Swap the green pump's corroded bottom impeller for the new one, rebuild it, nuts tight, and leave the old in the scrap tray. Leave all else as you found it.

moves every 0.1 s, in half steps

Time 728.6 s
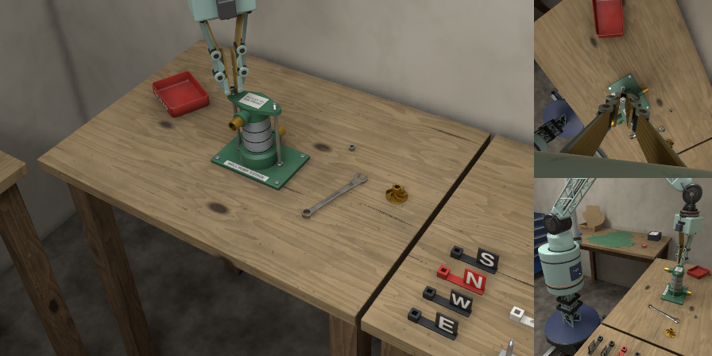C542 R469704549500600500596500527012e419551467

hold
hold
R500500500500490500500
R500500500500458500500
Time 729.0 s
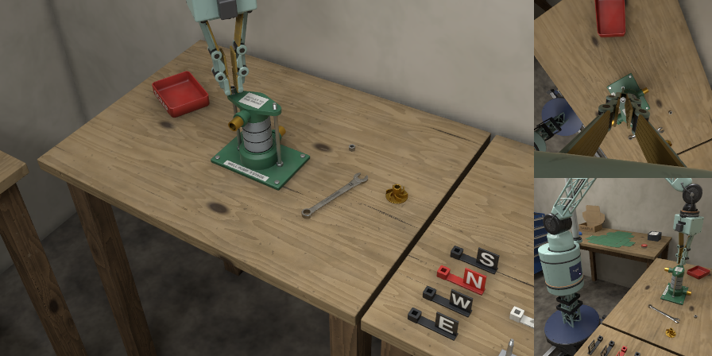C542 R469704549500600500595500530011e419551467

R500500500502430500500
R500500500502420500500
R500500500500420500500
R500500500498420500500
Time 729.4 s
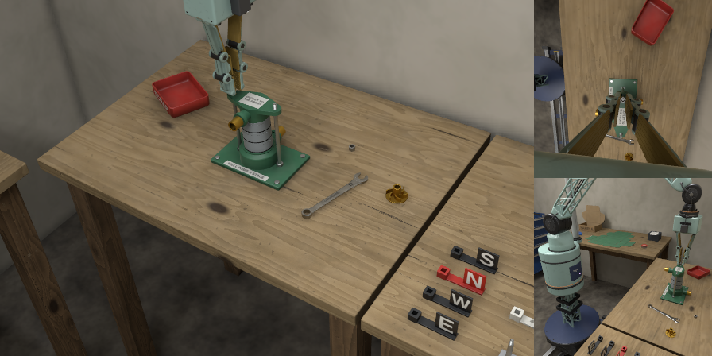C542 R469704549500600500559500581011e419551466

R500500500500420500500
R500500500500418500500
R500498500500418500500
R500498500500420500500
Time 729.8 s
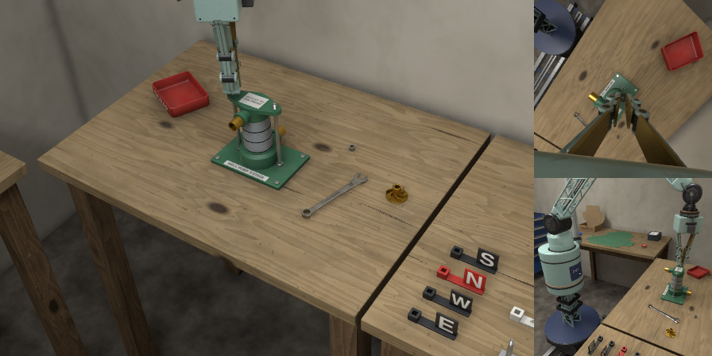C542 R469704549500600500501500600011e419551466

R500498500500420500500
R500498500500418500500
R500498500500418500500
R500498500500420500500
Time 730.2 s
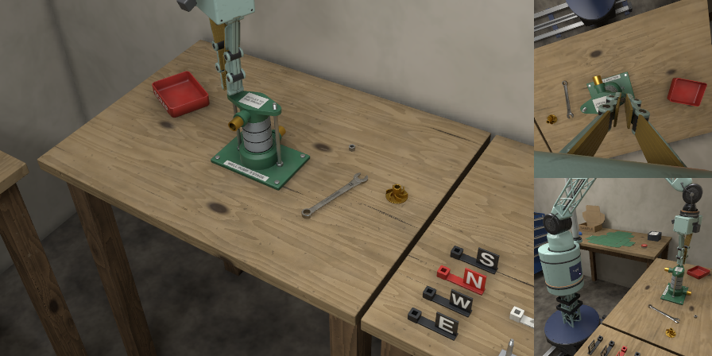C542 R469704549499600500443500582011e419551467

R500498500500420500500
R500498500502418500500
R500498500500418500500
R500498500500420500500
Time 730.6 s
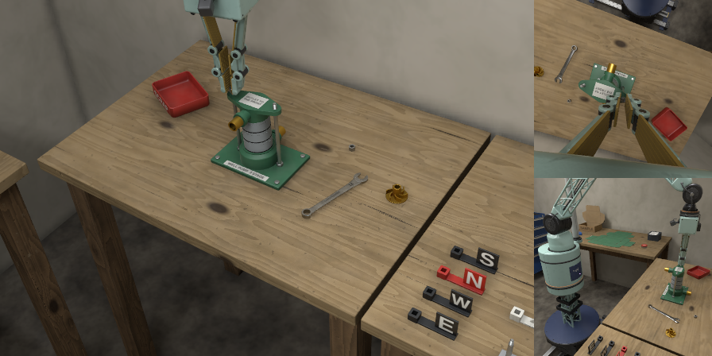C542 R469704549499600500406500535011e419552467

R500498500500420500500
R500498500502418500500
R500498500500418500500
R500498500500420500500
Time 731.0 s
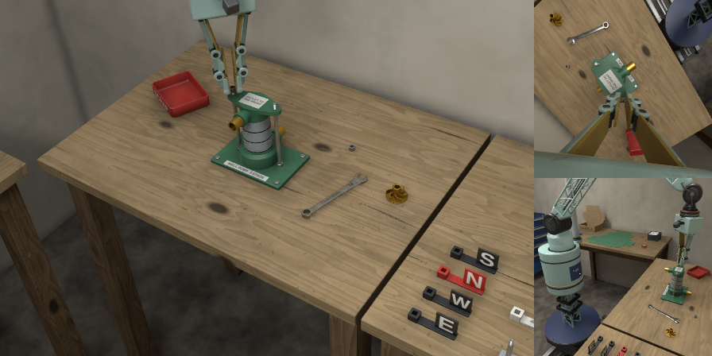C542 R469704549500600500402500481011e419552467

R500498500500420500500
R500498500500420500500
R500498500500420500500
R500498500502418500500
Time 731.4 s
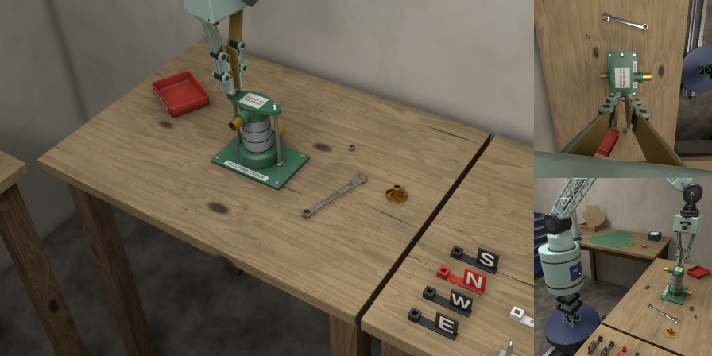C542 R469703549500600499430499429011e419552467

R500498500502418500500
R500498500500420500500
R500498500500420500500
R500496500500418500500
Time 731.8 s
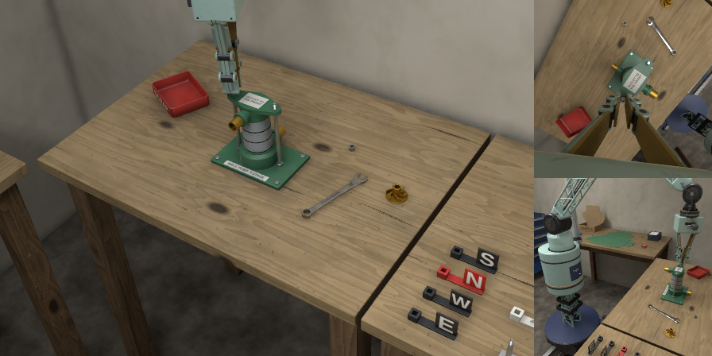C542 R469703549500600500492500400011e419551467

R500496500500418500500
R500496500500420500500
R500498498500420500500
R500500500500444500500
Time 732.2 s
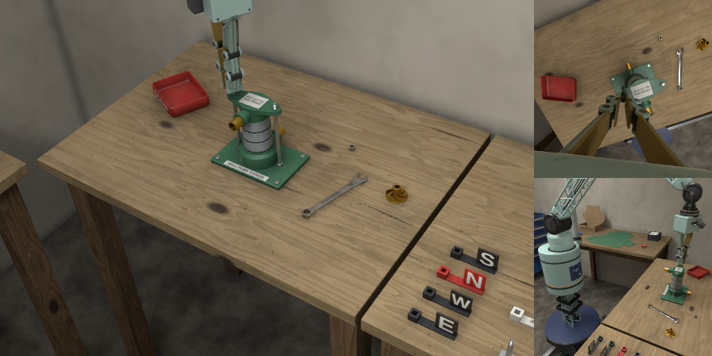C542 R469703549500600500549500413011e419551466

R500498500500476500500
R500496500
hold
R500500500
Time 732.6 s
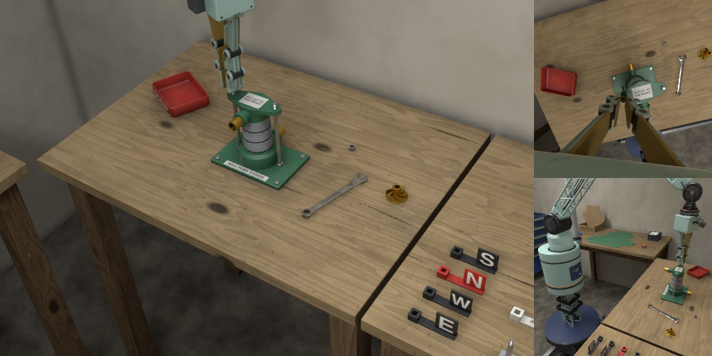C542 R469702549500600500553500415011e419551466

hold
hold
R500492500
R500482500500502500500
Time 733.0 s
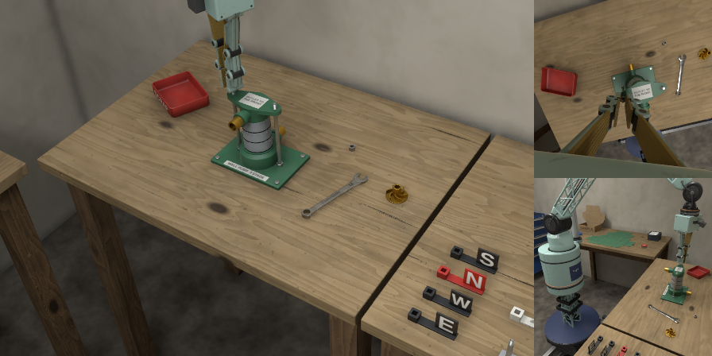C542 R469702549500600500553500415011e419551466

R493472505500510500500
R484470512500522500500
R467488523500536500500
R450514533500546500500
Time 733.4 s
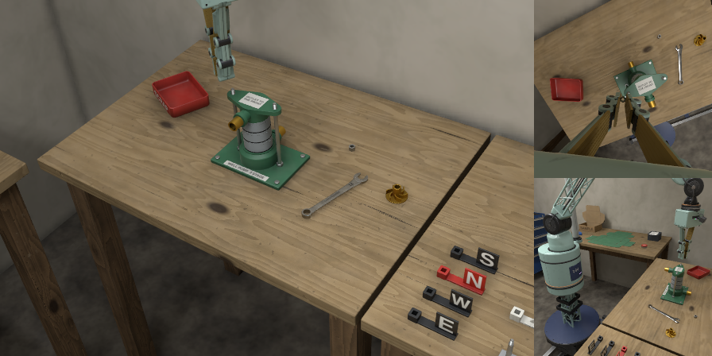C542 R464697553500600500534500406011e416549465

R441544541500554500500
R443564540500560500500
R450580535500564500500
R457586528502564500500
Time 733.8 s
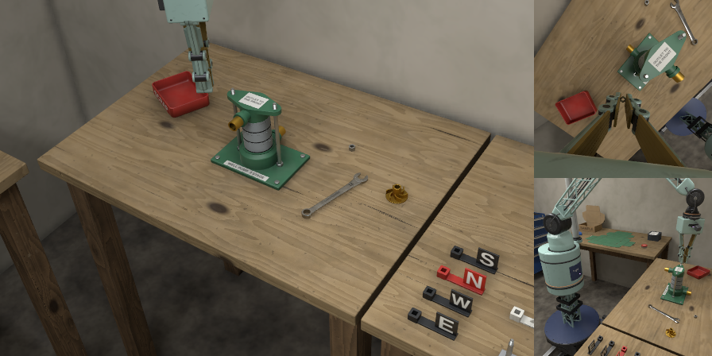C542 R453712561501600498489498401011e412556475

R467592521504564499500
R476594515504564501500
R484594512502562502500
R489588508502558502500
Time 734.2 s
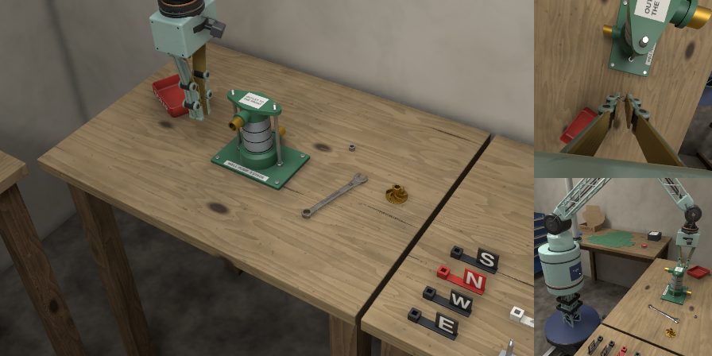C542 R448732565500600499445499417011e412566485

R493574505502548500500
R498556502502536500500
R500538500502520500500
R500524498502508500500
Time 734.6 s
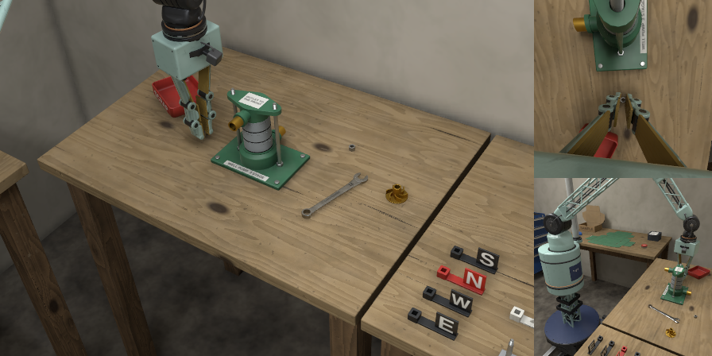C542 R447743565500600499428499431011e414573491

R500514498
R500506500500500500510
hold
hold
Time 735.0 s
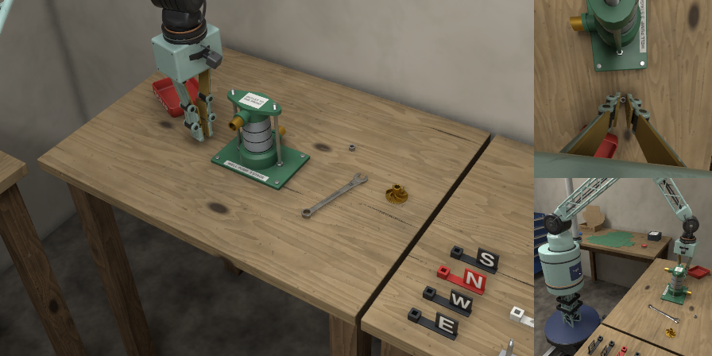C542 R447744565500600499427499431016e414574491

hold
hold
hold
R500488500
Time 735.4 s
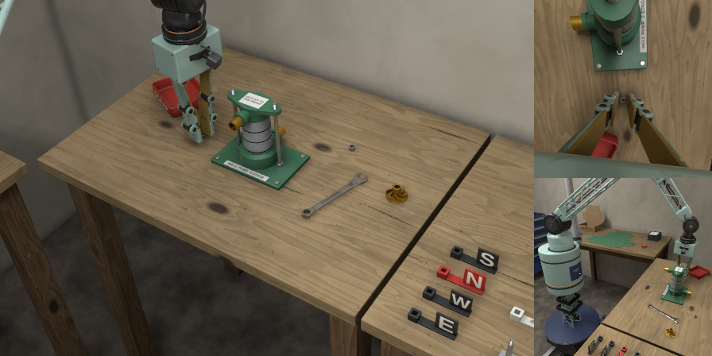C542 R447744565500600499427499431022e415574491

R500474500500502500500
R502450500500514500500
R502432500500528500523
R503416495500538500500
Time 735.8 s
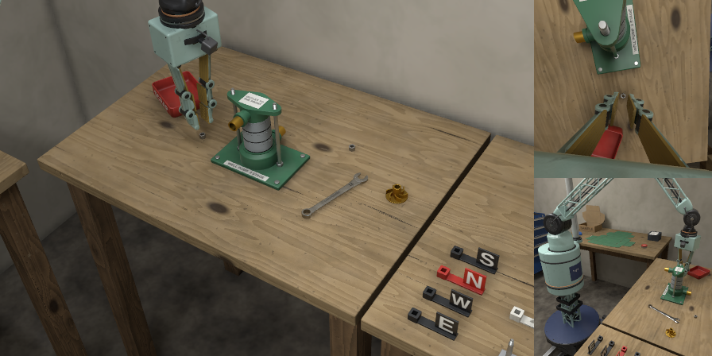C542 R447735565500600500420500439022e413568487

R507412493500542500540
R513412492498544500540
R517412490498546500540
R524416485498546500536
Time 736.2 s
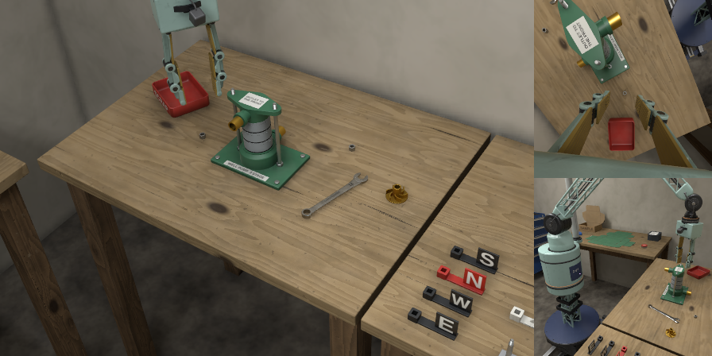C542 R450716563500600500405500469065e411558478

R531418479498544500540
R543428472498544502528
R552440465498546502535
R563460457498546500500
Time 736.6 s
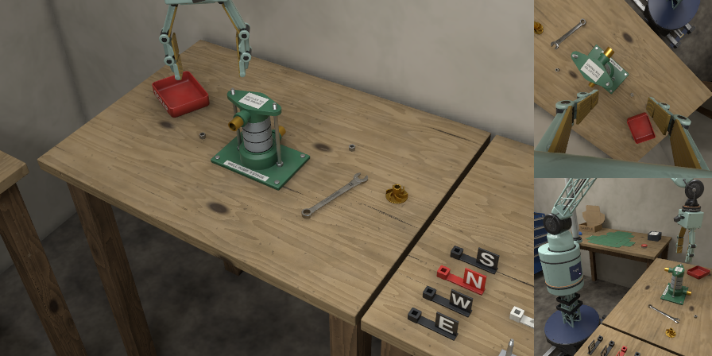C542 R458700557500600501400500503117e413550469

R568482454498544500500
R572508452498544500500
R570528452498544500521
R559548459498542498500
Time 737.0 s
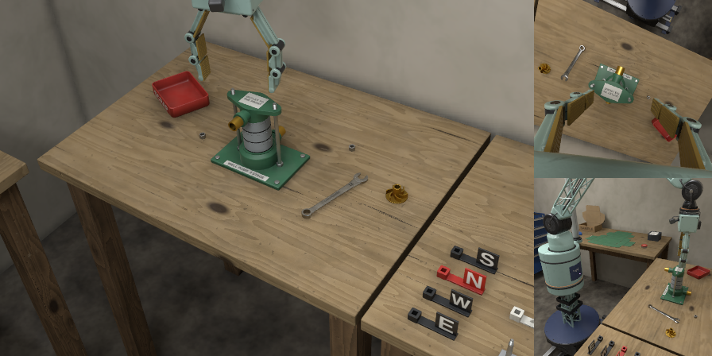C542 R475701545499600500408499540144e421550464

R546558469500540498500
R528550482500530498500
R513532492500518498500
R502516498498508498500
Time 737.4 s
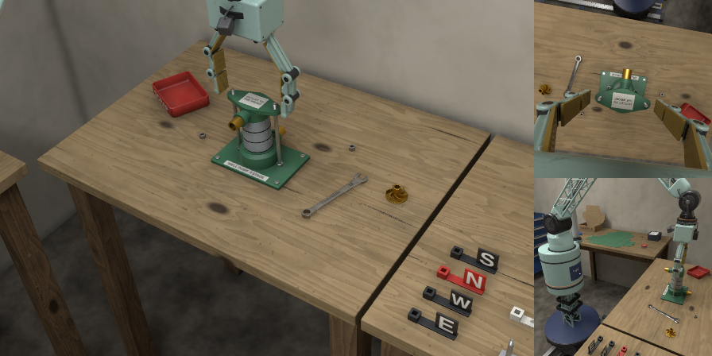C542 R480710542499600500418499557149e427554464

R500506500500502498467
R498500500500500498500
hold
hold
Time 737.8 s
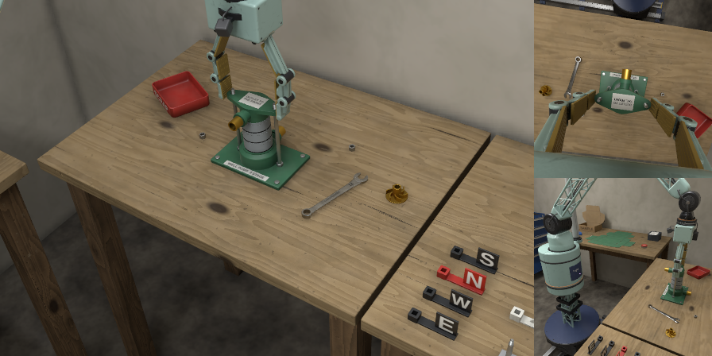C542 R480711542499600500418500558129e427554465

hold
hold
hold
hold
R502488500
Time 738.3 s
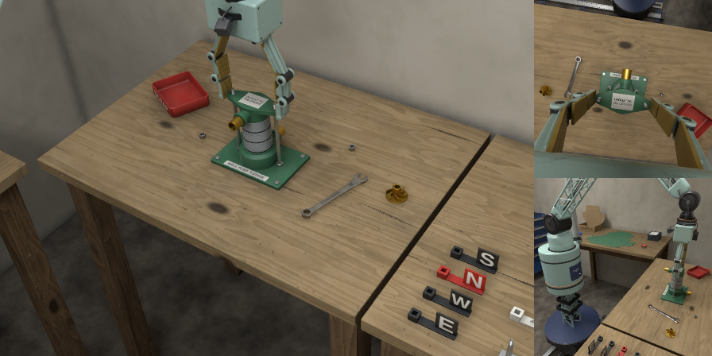C542 R479711542499600500418500558128e426554465

R500472500
R498450500
R494436499
R477432495
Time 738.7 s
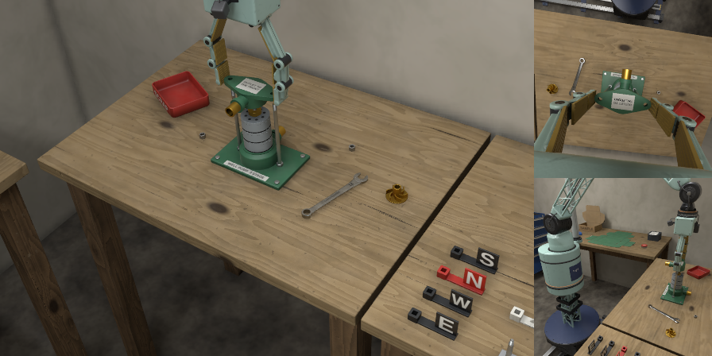C542 R479700542500600500418500558128e424550462

R454438492
R426466490
R408496489
R403528487
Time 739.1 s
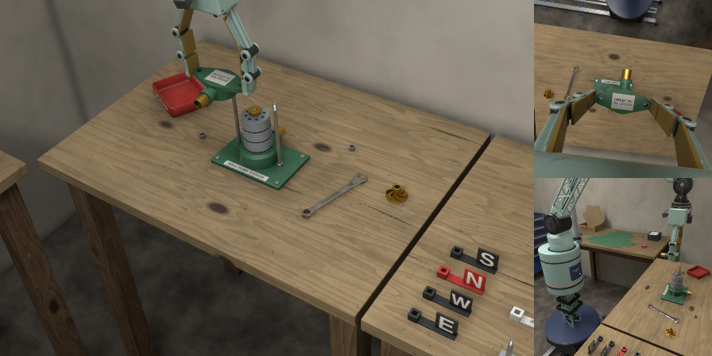C542 R465694540501600501418500558128e414542457

R407550487
R420570489
R434584491
R446594491
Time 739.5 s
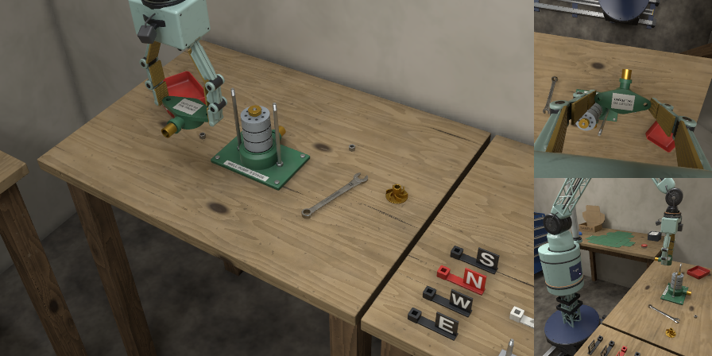C542 R446711538501600500418501558128e408543462

R457598494
R469600496
R479596497
R490580497
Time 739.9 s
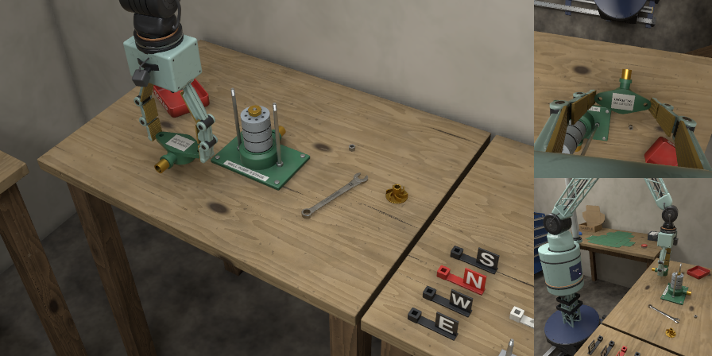C542 R439733537500600499418500558128e409552473

R496560499
R500538498
R500524500
R500510498
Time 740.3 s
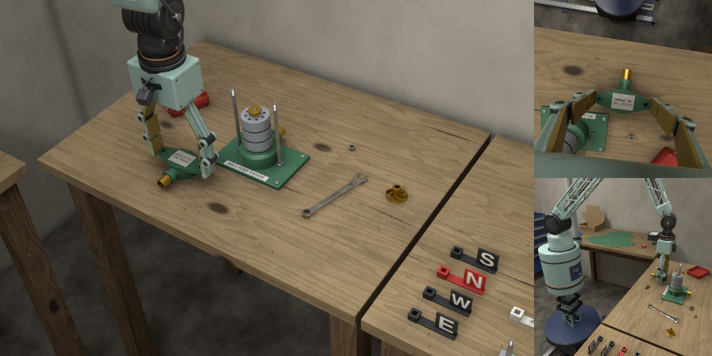C542 R439741537499600500418500558128e412558478

R500504500500500500521
hold
hold
hold
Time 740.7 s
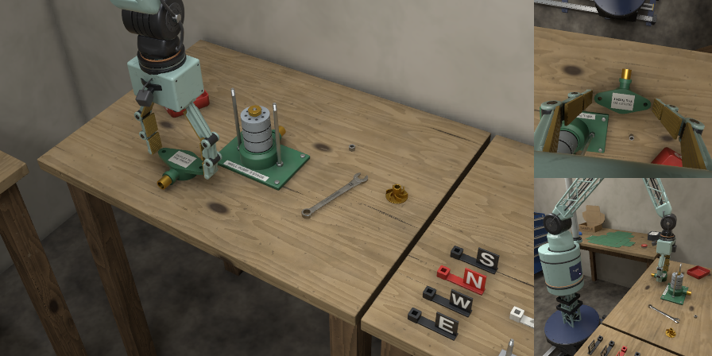C542 R439742537499600500418500558149e412558478

hold
hold
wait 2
R500488500500512500500
R500472500500528500493
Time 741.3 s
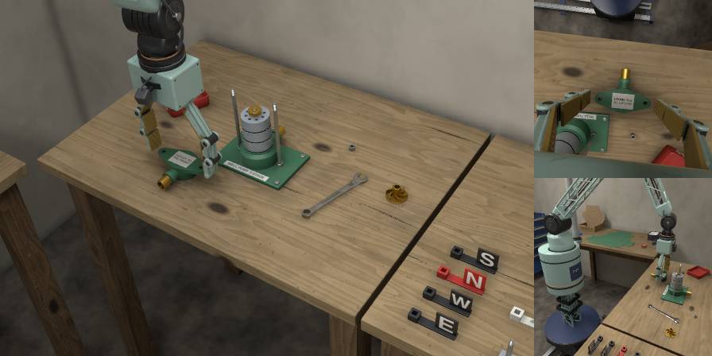C542 R439741537499600500420500561150e412558478

R502452500500546500500
R504440501500560500479
R508434501500566500500
R510432501498568500483
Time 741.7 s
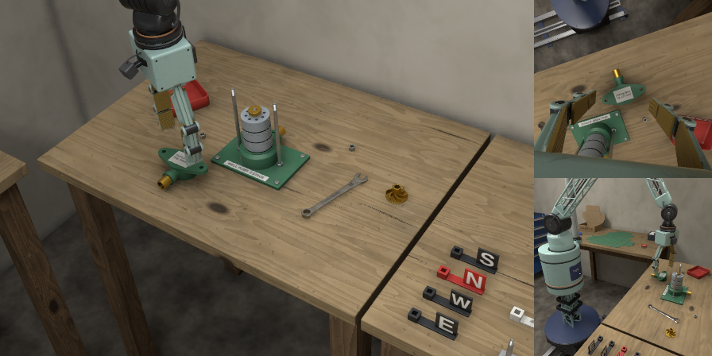C542 R440727537500600501458499591125e409551471

R514434502498570500500
R516434502500570500481
R521436503500570500500
R525436505500570502481
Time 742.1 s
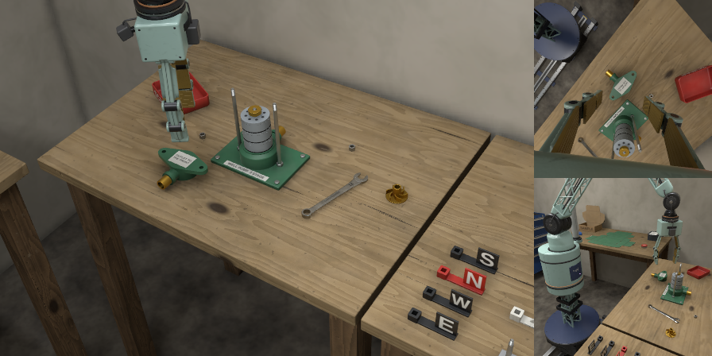C542 R444712537500600501510499600097e407544463

R531440506498568502500
R537444505498568500482
R543450506498570500500
R549454507500570500482
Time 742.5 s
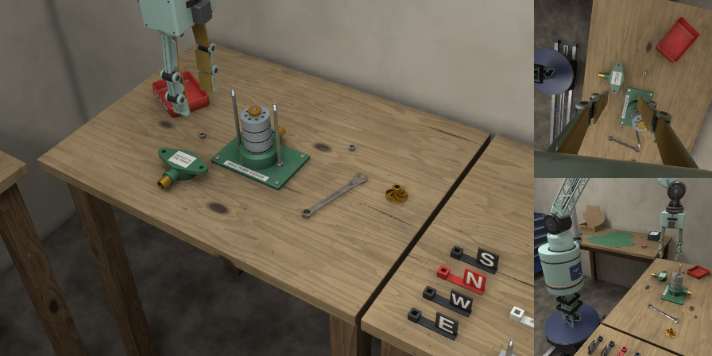C542 R453700538500600500559500581070e409541458

R556464508500570500500
R560472510500570498481
R566486509500570498500
R566498509500568498484
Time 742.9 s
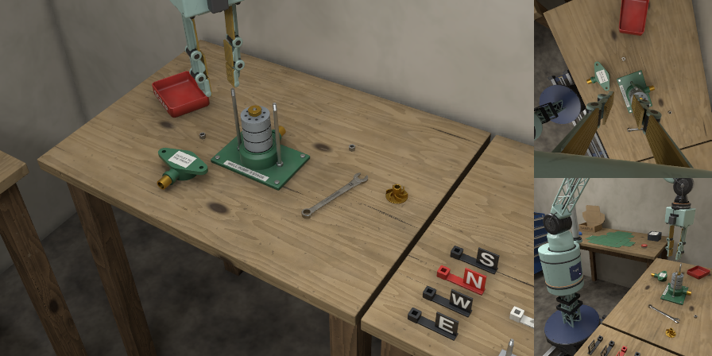C542 R466695540500600500592500540042e414542457

R566516509500568498500
R558530510500570498500
R547546508502570498500
R535554505502566498500
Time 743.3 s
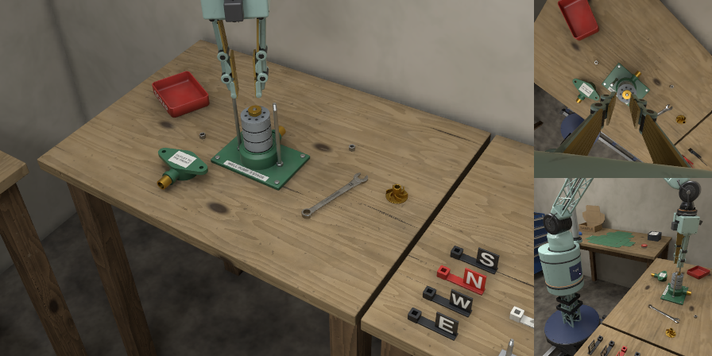C542 R478702542499600500599501488034e423549461

R521556503502554498500
R508552501502538498500
R502536500502518498500
R500524498
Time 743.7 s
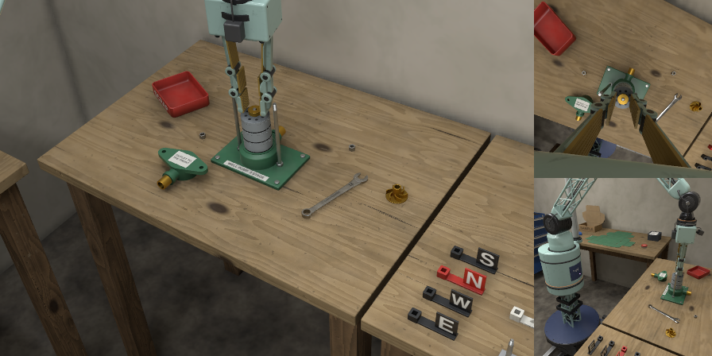C542 R480712542500600500594500465034e427554465

R500512500500500498500
R498504500500500498480
hold
hold
